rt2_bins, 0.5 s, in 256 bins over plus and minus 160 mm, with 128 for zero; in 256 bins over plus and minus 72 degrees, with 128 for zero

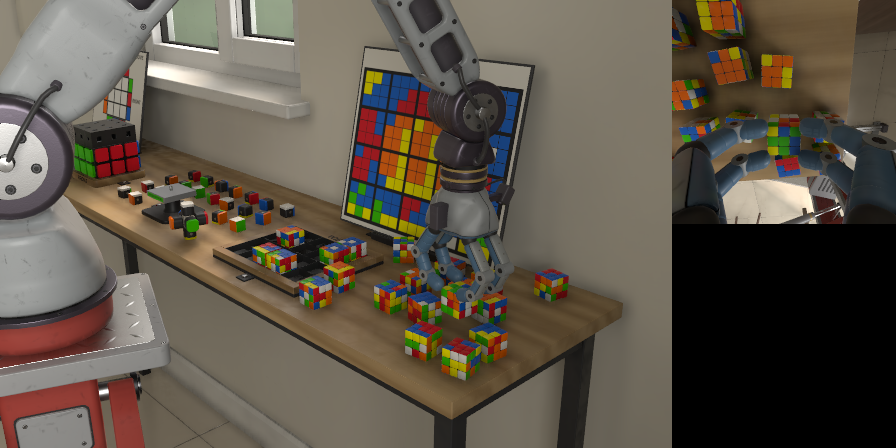R 259 -523 845, 0 0 -100, -95 -31 0, 29, tips 18 -22 130, 18 23 130, -18 22 130, -18 -23 131. Base. Camera -568 -62 1286, 89 -31 -34, -34 -94 -2

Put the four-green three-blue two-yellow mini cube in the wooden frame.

0 198 172 143 127 128 188 227 128 128 128 128 128 128 128 128 128 128 128 128 128 128 128
